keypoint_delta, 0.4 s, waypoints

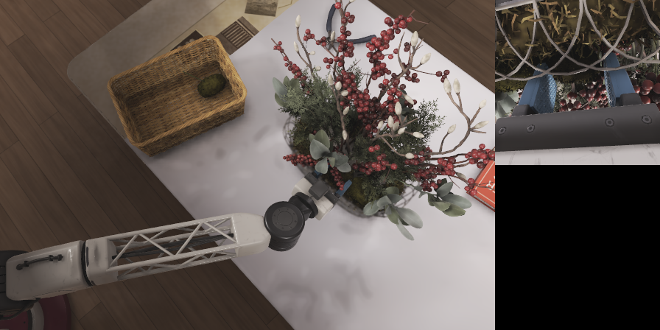R 164 948 297, 71 21 68, -69 0 72, 57. Camera 1124, -5 94 33, 100 5 0

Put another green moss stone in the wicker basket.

R499500499507501491492501507
